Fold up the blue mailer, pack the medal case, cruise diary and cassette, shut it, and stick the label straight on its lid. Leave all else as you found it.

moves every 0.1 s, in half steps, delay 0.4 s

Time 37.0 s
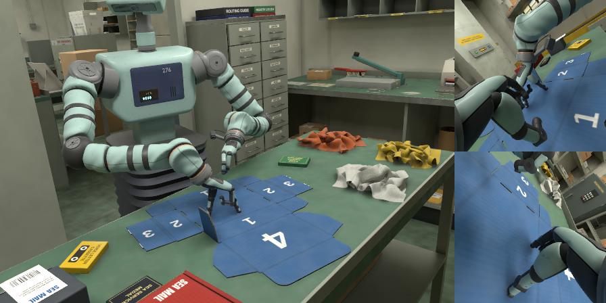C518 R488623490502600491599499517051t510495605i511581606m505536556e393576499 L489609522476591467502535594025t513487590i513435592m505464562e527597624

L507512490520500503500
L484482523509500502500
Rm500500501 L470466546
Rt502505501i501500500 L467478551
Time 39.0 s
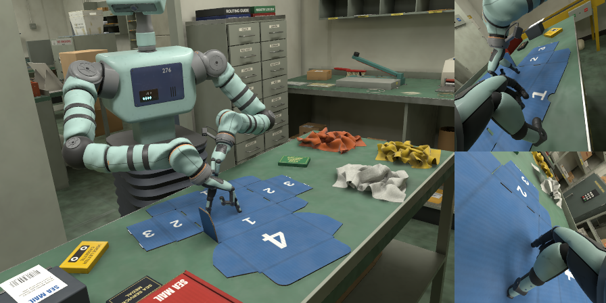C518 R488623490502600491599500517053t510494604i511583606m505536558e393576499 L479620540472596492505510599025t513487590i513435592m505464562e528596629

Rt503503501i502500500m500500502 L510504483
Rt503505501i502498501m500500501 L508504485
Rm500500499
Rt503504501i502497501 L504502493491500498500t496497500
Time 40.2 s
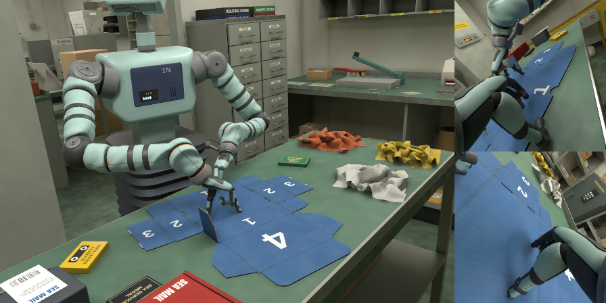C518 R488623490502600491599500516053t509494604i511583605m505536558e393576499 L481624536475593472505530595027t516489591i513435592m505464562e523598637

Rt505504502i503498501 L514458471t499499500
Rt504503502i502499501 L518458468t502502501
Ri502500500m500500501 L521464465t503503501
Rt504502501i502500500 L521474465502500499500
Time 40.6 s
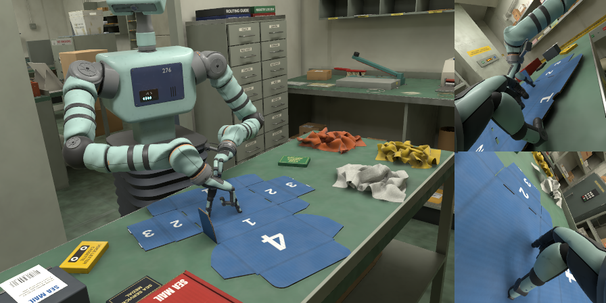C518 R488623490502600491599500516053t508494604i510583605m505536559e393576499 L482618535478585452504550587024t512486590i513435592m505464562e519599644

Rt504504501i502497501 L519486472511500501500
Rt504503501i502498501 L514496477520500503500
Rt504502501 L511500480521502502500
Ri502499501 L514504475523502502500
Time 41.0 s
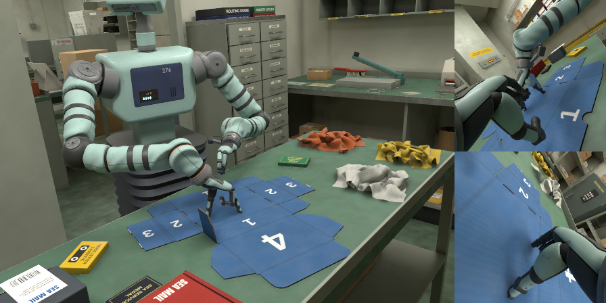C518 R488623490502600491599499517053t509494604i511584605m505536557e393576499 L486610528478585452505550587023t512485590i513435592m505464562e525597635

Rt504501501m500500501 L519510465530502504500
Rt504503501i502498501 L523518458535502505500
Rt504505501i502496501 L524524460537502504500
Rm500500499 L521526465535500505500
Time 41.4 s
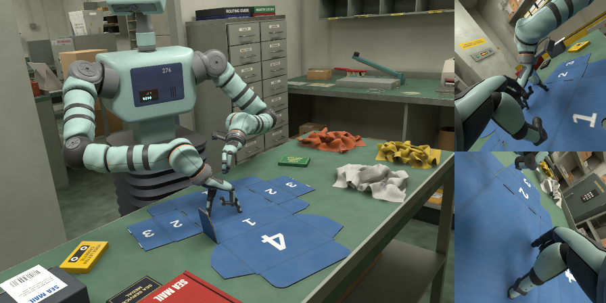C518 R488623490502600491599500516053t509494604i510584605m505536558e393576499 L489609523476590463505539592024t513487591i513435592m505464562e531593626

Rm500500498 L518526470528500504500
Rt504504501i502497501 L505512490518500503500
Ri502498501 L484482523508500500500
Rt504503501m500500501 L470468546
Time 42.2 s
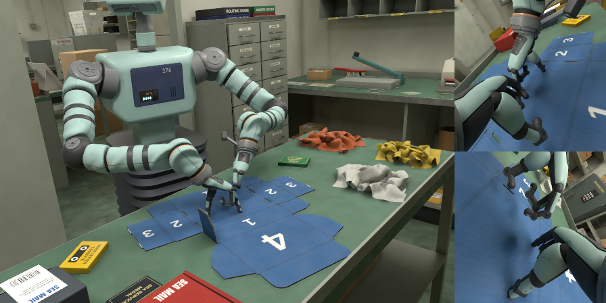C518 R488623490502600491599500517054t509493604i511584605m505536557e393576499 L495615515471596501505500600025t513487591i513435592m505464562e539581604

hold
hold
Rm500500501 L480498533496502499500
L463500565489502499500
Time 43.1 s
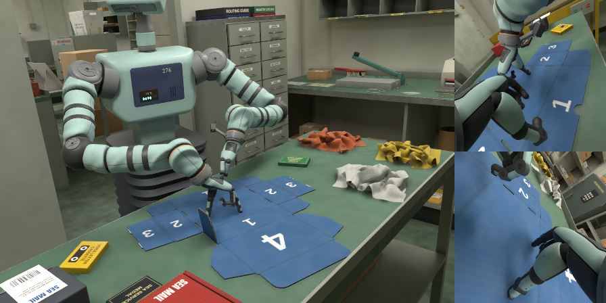C518 R488623490502600491599499517054t509494604i511584605m505536561e393576499 L485613530471596498506504600025t513487591i513435592m505464562e539584615

L504528493500500500500
L505510488
L508502485
L510504483
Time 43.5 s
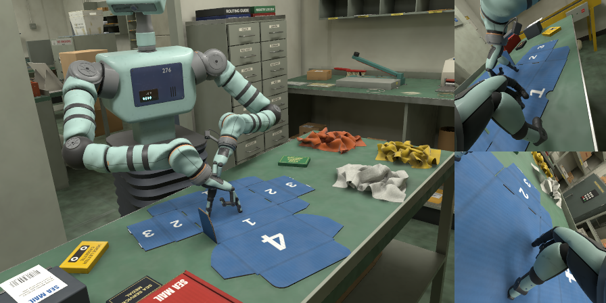C518 R488623490502600491599499517054t509494604i510585605m505536561e393576499 L480622539472596492508511599025t513487591i513435592m505464562e534590627

L510504483t498500500
L507504488
L504502491496500499500t495498500
L504498493483500499500
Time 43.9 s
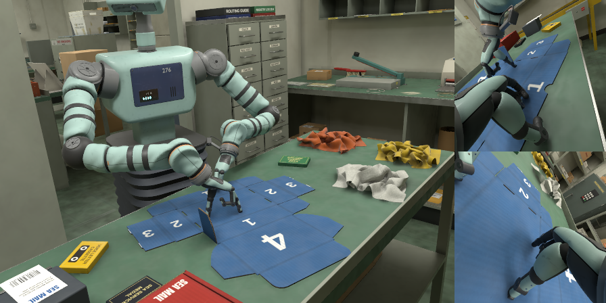C518 R488623490502600491599499517054t508494604i510585605m505536561e393576499 L481626537472596492508511599025t515487590i513435592m505464562e534591626

L503494495470498496500t494496499
L503492497463498496500t492495499
L503490497462498497500t492494498
L503484497461498495500t492494498
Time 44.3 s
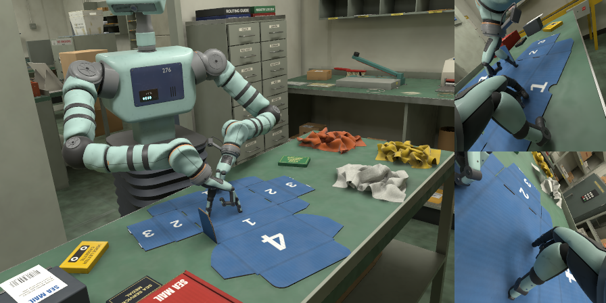C518 R488623490502600491599500516054t508494604i510585605m505536561e393576499 L482626535472596491508511599027t517489591i513435592m505464562e534590625

L503476495463498496500
L504468491479498498500t495494498
L508460483t497494498
L512458476498500501500t499497499
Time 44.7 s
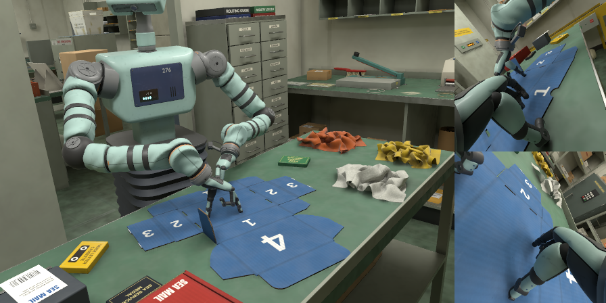C518 R488623490502600491599500516055t507493604i510586604m505536561e393576499 L482624535474591468507535594027t515489591i513435592m505464562e529594636

L514458471t503502501
L519462465t504503501
L521470465t503503501
L518482470508500500500
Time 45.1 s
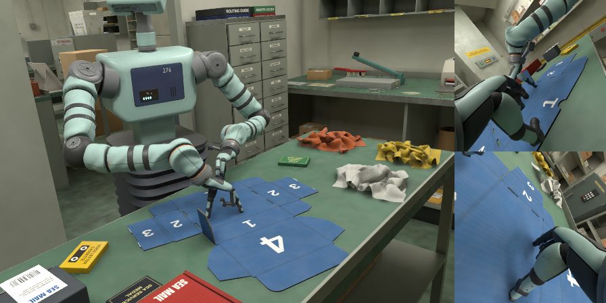C518 R488623490502600491599500516056t507493604i510587604m505536561e393576499 L484617533477585453506549587022t509484590i513435592m505464562e526596640

L512492476517502501500
L510496478520502503500
L510498478521502502500
L516508470528502502500
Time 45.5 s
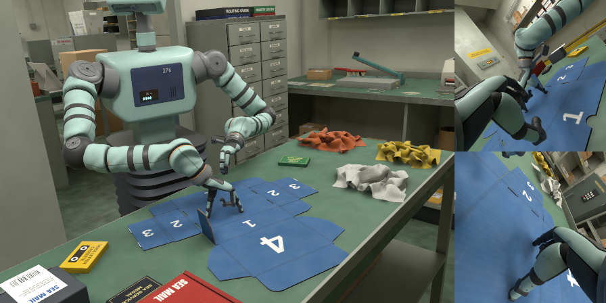C518 R488623490502600491599500517056t507493604i510587604m505536561e393576499 L488610526477585453506550587024t513486590i513435592m505464562e531593632

L522516460534502503500
L521522458537502504500
L520526461537502504500
L518526468530500502500
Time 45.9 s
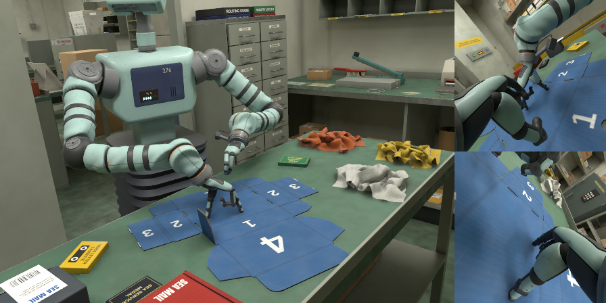C518 R488623490502600491599500517056t507493604i510587604m505536561e393576499 L491609521475591466507537593025t513487591i513435592m505464562e537587622

L512520478523500502500
L493494510513500500500
L475468543
L469472553500500500500
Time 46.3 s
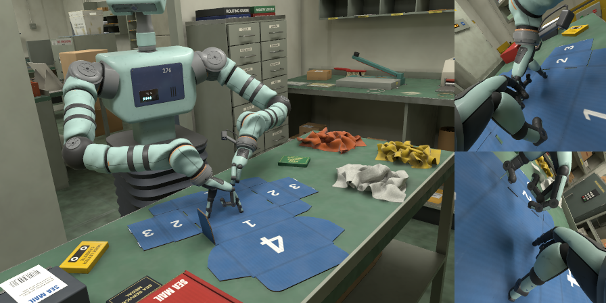C518 R488623490502600491599500517056t507493604i510587604m505536561e393576499 L496615513471595492508511599025t513487591i513435592m505464562e542578606

L470488548
L481494528
hold
hold
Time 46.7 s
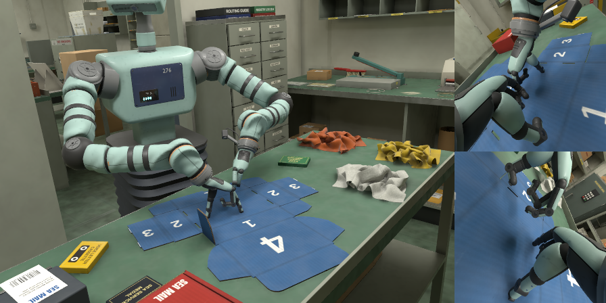C518 R488623490502600491599500517056t507493604i510587604m505536561e393576499 L495614515471596502507500600025t513487591i513435592m505464562e543574603

hold
R494520502 L471500521496502499500
R494522502 L444504543489504499500
R492524502 L437512549487504500500
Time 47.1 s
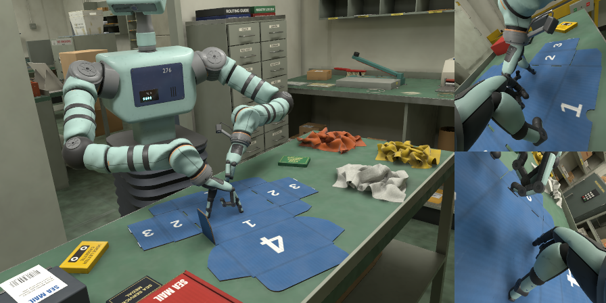C518 R488623490502600491599500517056t507493604i510587604m505536561e393576499 L491613522471596502507500600025t513487591i513435592m505464562e544575607

L442522544489504499500
L460542528494504500500
L479560512496502501500
L492550500
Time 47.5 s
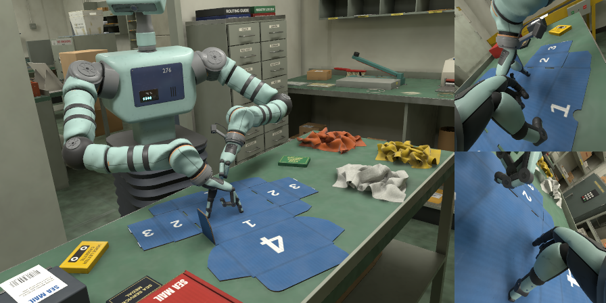C518 R488623490502600491599500517056t507492604i510587604m505536561e393576499 L484613526471596499509504600025t513487591i513435592m505464562e543578610

L502526493
L510510483
L512504478
L510504483
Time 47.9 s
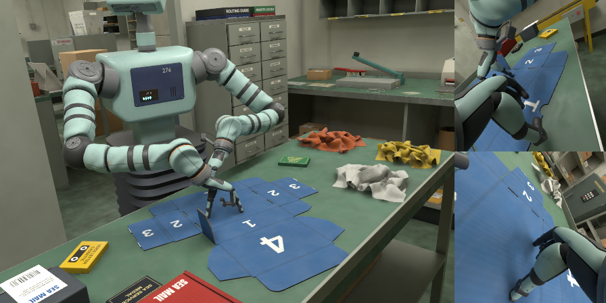C518 R488623490502600491599500516056t506492603i509587604m505536561e393576499 L475622533471596493511510599025t513487591i513435592m505464562e537587617

Lt497499500
hold
Lt495498500
L500502494496500499500t494498500
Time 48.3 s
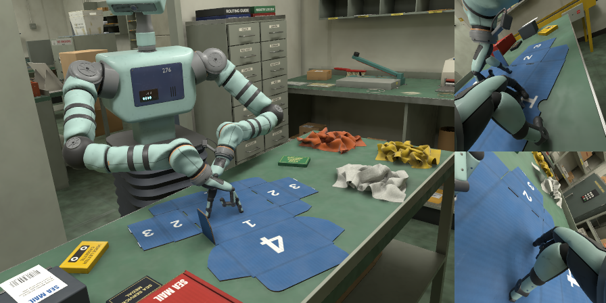C518 R488623490502600490599500516056t506493603i509587604m505536561e393576499 L477626531471596493511510599025t515488591i513435592m505464562e536588615

L500498494483500499500t494497500
L501494496470500496500t494497499
L503492497463498496500t494496499
L503490497462498499500t493495499
L503484497462498499500t493495498
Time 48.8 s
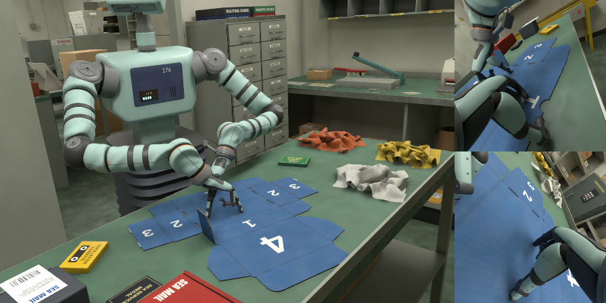C518 R488623490502600490599500516056t506493603i509587604m505536561e393576499 L477626530471596493511511599027t516489591i513435592m505464562e536588616

L505476494464498498500t492494498
L507466488477498498500t492493497
L511460480t493493497
R496522499 L516456468498500499500t493492497
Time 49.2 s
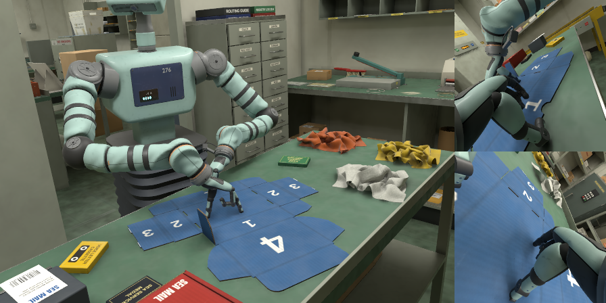C518 R488623490502600490599500516056t505493603i509587604m505536561e393576499 L477624530473591469511534593027t516489591i513435592m505464562e531593627

L516458462t498497499
L518464461t504502501
L522470462t505504502
Ri503496502 L520482469509500502500t504503501
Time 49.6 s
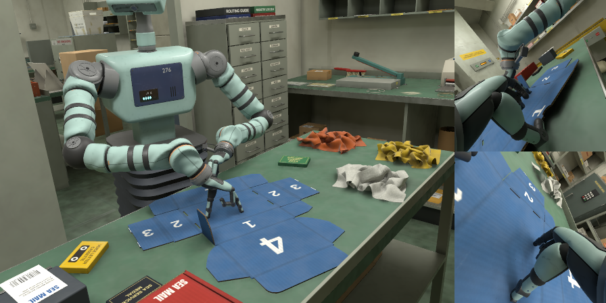C518 R488623491502599490599500516057t504493603i509588603m505536561e393576499 L478617529475585454510550586025t511487591i513435592m505464562e528595632

Rt507503502 L518494476517502501500
Rt507504502i503495502 L515498479519502501500
Rt507508503i503492503m500500499 L517502479521502500500
Rt507516504i503484504m500500498 L531508477528502502500
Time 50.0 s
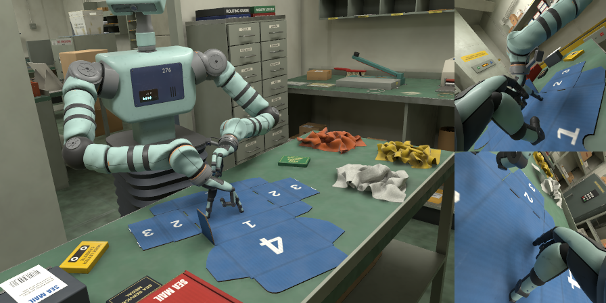C518 R488623490502600491599499517057t505492603i510588604m505536561e393576499 L482609521475585454510550586023t512485590i513435592m505464562e534591623

Rt507527504i504472504m500500497 L545516475534502503500
Rt507537502i504463502 L550522473538502501500
Rt507533503i504468503m500500497 L549526475538502501500
Rt507524503i503476503 L542528479532500501500
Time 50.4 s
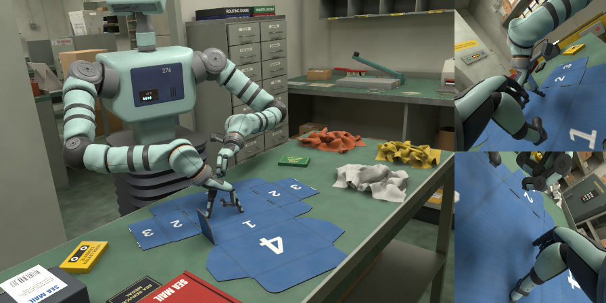C518 R488623490502600491599499517057t505492603i510587604m505536561e393576499 L486609516474591467511537592024t513486590i513435592m505464562e540583614

Rt507513502i503487502m500500497 L529522485523500502500
Rt507507501i503493501 L501494512513500502500
Rt507505501i503497501m500500498 L474470539
Rt507503501i503499500m500501498 L464474548
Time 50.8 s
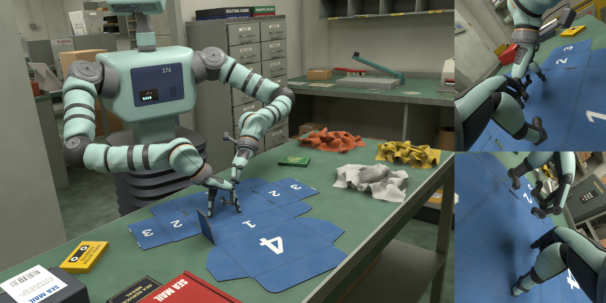C518 R488622491503600491599499517044t505501605i510578607m505536558e393576499 L496615512472596493512511599024t513486590i513435592m505464562e546570602

Rt506501501i502502500 L465488544
Rt507498501i502504500 L478494525
Rt507497500i502505499m500500501
Rt507496500i502506499m500500503
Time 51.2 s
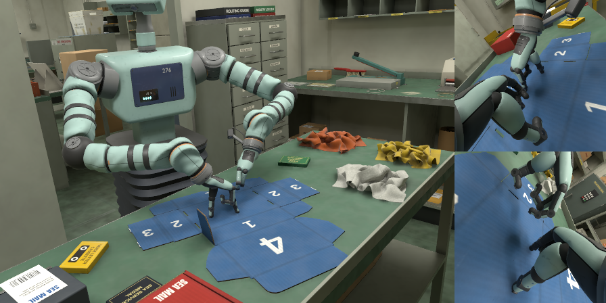C518 R488622490502600491599499517041t506501605i511575607m505536555e393576499 L497614515470595503511500599024t513486590i513435592m505464562e547565601

Rt507497500i503503500
Rt507495500i502504500 L501500498
Ri502505500m500500502
Rt507494500
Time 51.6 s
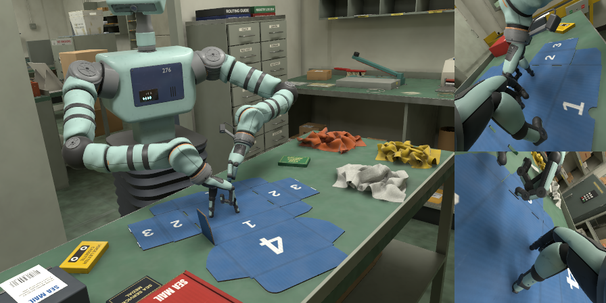C518 R488622490503600491599499517042t506502606i510576607m505537553e393576499 L492612521471596503511501599024t513486590i513435592m505464562e548566604

Rt507496500i502504500m500500502 L501500496
hold
Rt506496500i502504500 L499500498
Rt506498500i502503500
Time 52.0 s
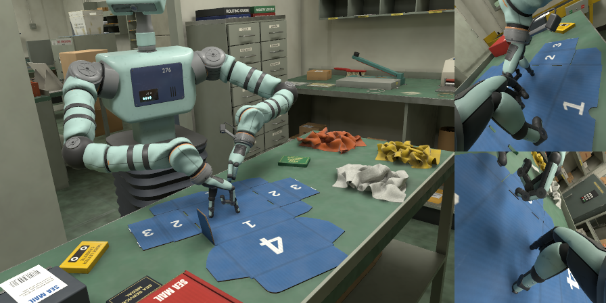C518 R488622491503600490599499517043t506502606i510577607m505537556e393576499 L493613521470595503512500599024t513486590i513435592m505464562e548566604

Rt506501501i502501500
Rm500500499 L492500507498508501500
R496526499m500500498 L477504521496522501500
L465508531494532502500
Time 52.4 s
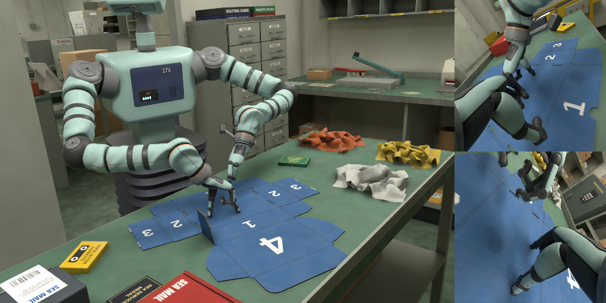C518 R488623491503600491599499517046t507498605i510578607m505537558e393576499 L493613521470595503512500599024t513486590i513435592m505464562e548566604

L461506532492534502500
L461506532492534502500
L462508534493536504500
L463512531495536506500
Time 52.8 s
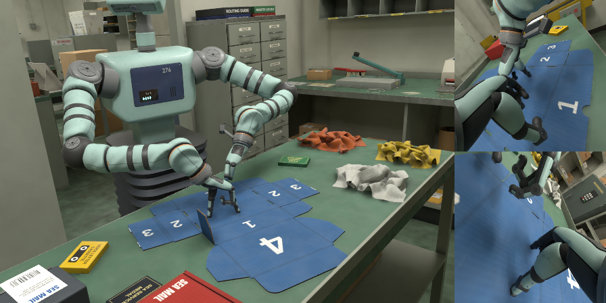C518 R488623491503600491599499517047t507498605i510578607m505537557e393576499 L490613523471595504519502598024t513486590i513435592m505464562e548566605

L466520527498534507500
L471528517501532512500
L481540507507530517500
L489538499506522515500
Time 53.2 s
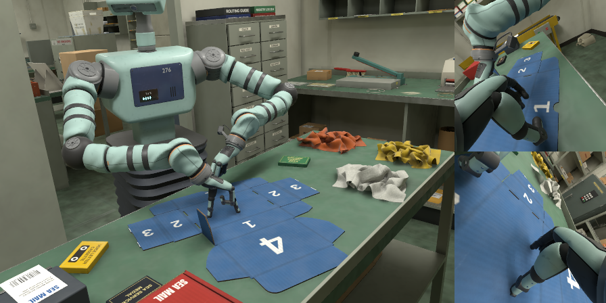C518 R488623491503600491599499517047t507498605i510578607m505537556e393576499 L481615531470595506545509589024t513486590i513435592m505464562e548567607

L496528495502510508500
L502516493
L507506490
L508506485
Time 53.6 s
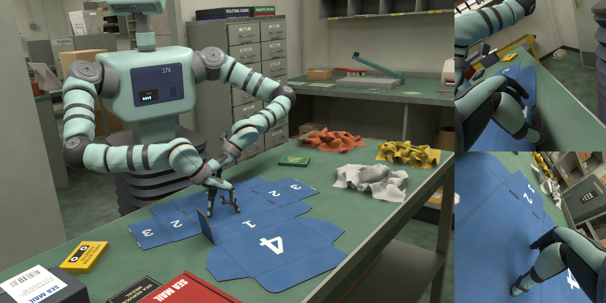C518 R488623491503600491599499517047t507498605i510578607m505537556e393576499 L475622535464592515564513576024t513486590i513435592m505464562e546571604

L510506483
R495524497 L508504485493500496500t495501501
L504504493480500489500
L503502497472500483500t492500501
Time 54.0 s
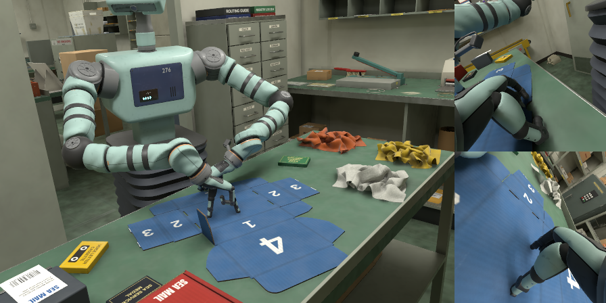C518 R488623491503600491599499517047t507498605i510578606m505537556e393576499 L474626534462591518567514573024t516486590i513435592m505464562e544573603

L501502498470502482500
L501504498468502482500t491500500
L501504498467502480500t490501500
L501504498468500482500t489501500
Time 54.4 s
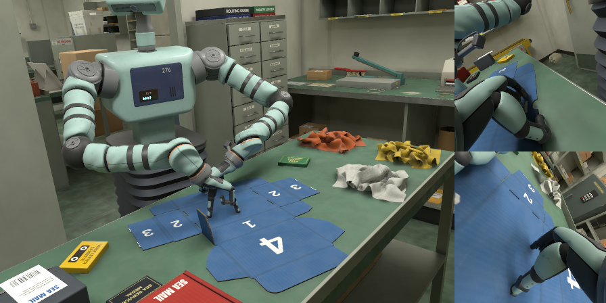C518 R488623491502600491599499517047t507498605i510579606m505537556e393576499 L475626532466593511568516572025t519487590i513435592m505464562e544573603

L503504495468500482500t488501500
L503506495468502482500t488501500
L503506495468502482500t487501500
L504506493468500482500
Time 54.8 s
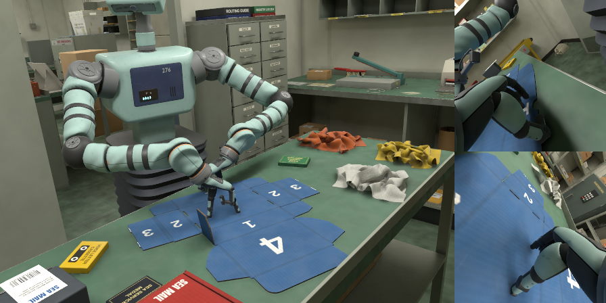C518 R488623491502600490599499517047t507498605i510579606m505537556e393576499 L475625532480598490571521567024t518486590i513435592m505464562e544575608

L505506490468500482500t488501500
L505506490470502484500
L505504490471502486500
L505504488476500488500
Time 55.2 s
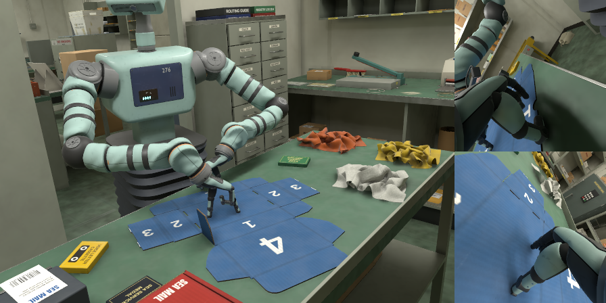C518 R488623491502600490599500517047t506499605i510579606m505537556e393576499 L475625533494594467574526562024t516486590i513435592m505464562e541582616

R496524499 L505504488
L507504488495502497500
hold
hold
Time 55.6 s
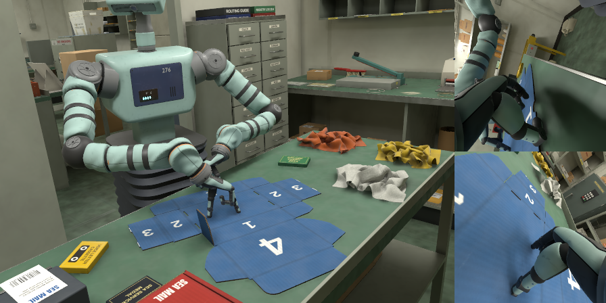C518 R488623490502599490599500516047t505499605i509580606m505537556e393576499 L475624533505585448578529556025t513487590i513435592m505464562e535590625

L508498485494502500500t494500500
L512494484487502498500
L510488485484500496500
L508484485485496498500t494499500
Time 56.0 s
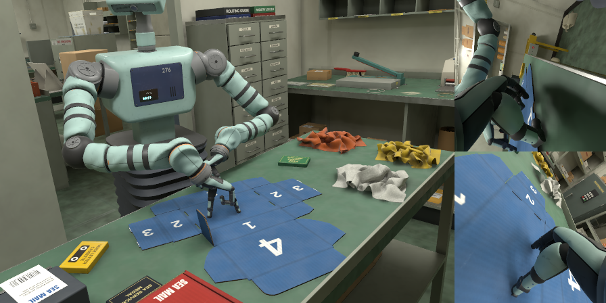C518 R488623490502599490599500516048t505498605i509580606m505537556e393576499 L475624533508582444578529555025t511487590i513435592m505464562e533591627

L508480483487488504500t494498499
L509476481490480507500
L510476478492480509500t494497499
L510478478497482511500
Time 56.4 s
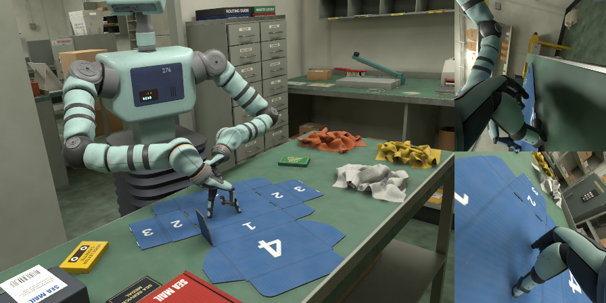C518 R488623490502599490599500516048t504498605i509581606m505537556e393576499 L477623532510578439579532553026t512488591i513435592m505464562e532592630

L510480478499482511500
L512480478499482511500t494497499
L514480475500482513500t494497499
L515482473502482514500
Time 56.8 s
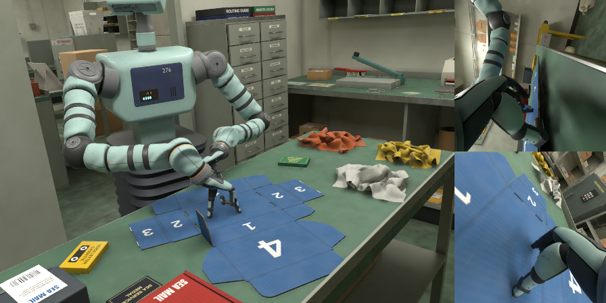C518 R488623490502599490599500516048t504498605i509581606m505537556e393576499 L478619530514575435569539560026t514489590i513435592m505464562e524598635

L514482471502482514500t495497500
L516484470502482514500t496498500
L517488472504488522500
L517492474507494531500t498499500
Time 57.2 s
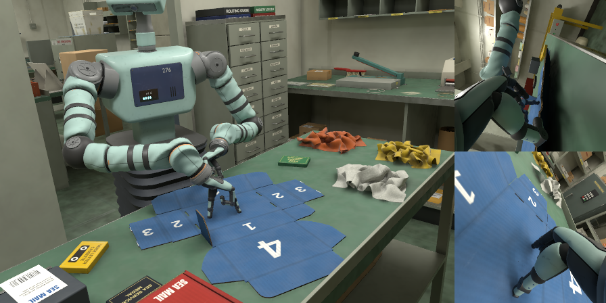C518 R488623490502599490599500516048t503498605i509582606m505537556e393576499 L480614528516576438556545570025t514487590i513435592m505464562e516603636

L519496474506498536500t499500501
L518498476506498536500t499501501
L517500474506498534500
L519500472504500534500
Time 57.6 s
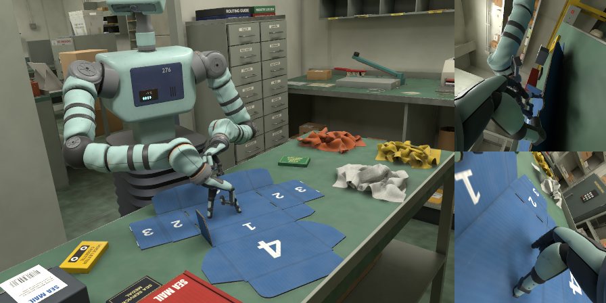C518 R488623491502599490599500516048t503499604i509582605m505537556e393576499 L482611525513581442541549577023t512485590i513435592m505464562e511606633

L519502472504500536500t497502501
L517504474508498533500
L516508470514500521500
L518512468519502507500t495502502
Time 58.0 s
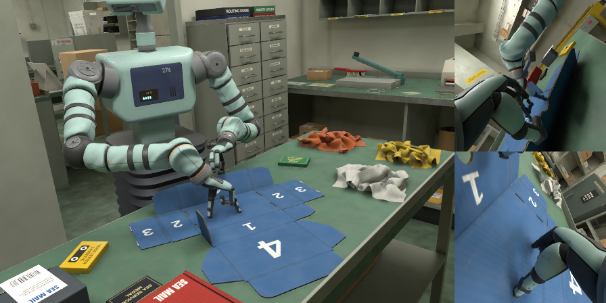C518 R488623491502599490599500516048t503499604i509582605m505537556e393576499 L484608523492584447526553581023t514485590i513435592m505464562e515604630

L518516468523502500500
L520520467523502500500t491501502
L523524466521502500500t490502502
L528528469520502498500
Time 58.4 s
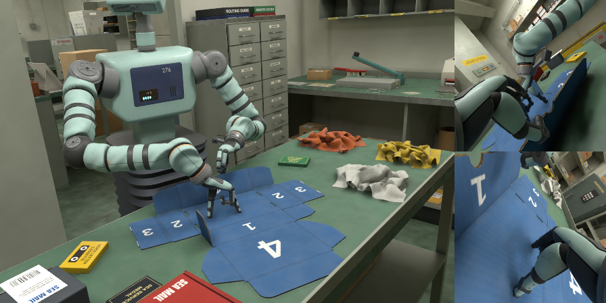C518 R488623491502599490599500516048t503499604i509582605m505537556e393576499 L486607520473585454513551585024t517486590i513435592m505464562e521600627

Rt510500501 L533530472520500498500
Ri503498501 L536534473520500498500t487509503
Rt510499501 L545542475525502499500t486513503
Rt510499501i503499501m500500501 L549530475530502502500t489506500
